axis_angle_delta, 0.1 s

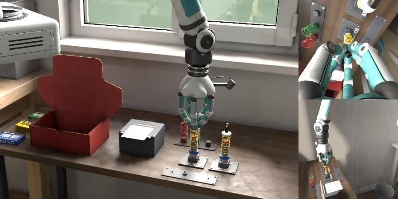R 591 -89 137, 0 0 -100, -100 -3 0, 9, tips 0 -13 147, 12 -4 148, 7 10 148, -8 10 147, -12 -3 149. Base. Camera -226 -966 661, 55 75 -36, 81 -59 1

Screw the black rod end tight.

position: 0.0 0.0 0.0; rotation: -0.06 0.12 0.99 0.5; gripper: 1.3; thumb: 0.0 -0.3 -0.1; index: 0.3 -0.1 -0.1; middle: 0.1 0.2 -0.1; ring: -0.1 0.2 -0.1; little: -0.2 -0.1 -0.1
base: 0.0 0.0 0.0
